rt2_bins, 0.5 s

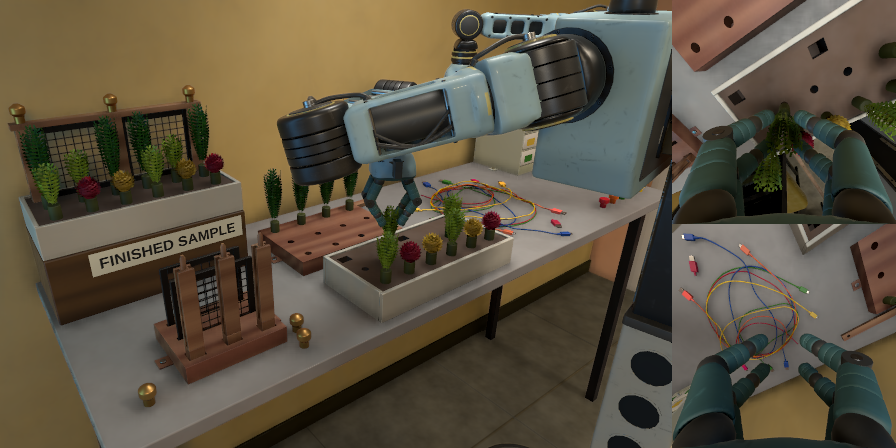R 483 -289 254, 0 0 -100, 64 77 0, 32, tips 19 -24 131, 19 24 131, -19 24 131, -19 -24 131. L 364 135 154, 0 0 -100, -64 -77 0, 19, tips 19 18 130, 19 -18 131, -19 -19 130, -19 18 130. Base. Camera -190 871 552, 63 -66 -41, -73 -69 0

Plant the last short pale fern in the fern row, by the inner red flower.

0 128 128 128 128 128 128 182 128 128 128 128 128 128 128 128 128 128 128 128 128 128 119 128 128 128 245 128 128 128 128 128 128 128 128 128 128 128 128 128 128 128
